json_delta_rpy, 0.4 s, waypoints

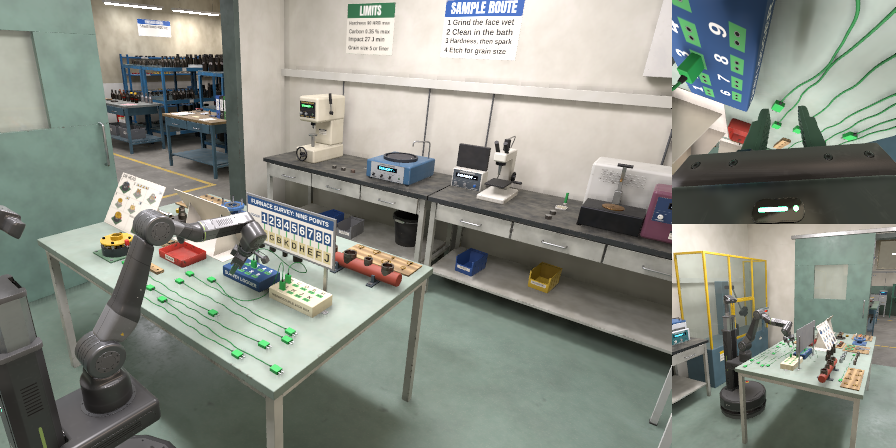R 626 33 110, -1 57 -82, -87 -41 -27, 34. Base. Camera -378 -1280 948, 73 58 -36, 63 -77 4

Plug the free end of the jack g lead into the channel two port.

{"arm": {"position": {"x": -6.5, "y": 54.3, "z": -20.4}, "rotation": {"roll": 12.6, "pitch": 16.4, "yaw": -12.7}}, "base": {"forward": 0.0, "left": 0.1, "turn_left": 0.0}}
